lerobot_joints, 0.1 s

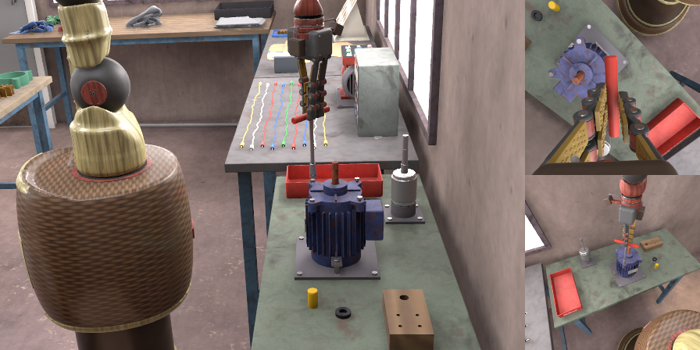R joints 11 -5 27 104 0 53 137, 486 -82 352, 0 1 -100, -53 85 1, 13. Torso joints 258. Base. Camera 153 -1464 796, 14 91 -39, 98 -18 -5
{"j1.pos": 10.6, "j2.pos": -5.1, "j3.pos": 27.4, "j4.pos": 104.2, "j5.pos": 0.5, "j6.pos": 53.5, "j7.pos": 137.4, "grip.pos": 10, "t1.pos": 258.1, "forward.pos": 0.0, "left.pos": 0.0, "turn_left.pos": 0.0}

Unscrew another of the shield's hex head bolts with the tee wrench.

{"j1.pos": 10.5, "j2.pos": -5.1, "j3.pos": 27.4, "j4.pos": 104.2, "j5.pos": 0.4, "j6.pos": 53.5, "j7.pos": 138.4, "grip.pos": 0, "t1.pos": 258.1, "forward.pos": 0.2, "left.pos": 0.1, "turn_left.pos": 0.0}
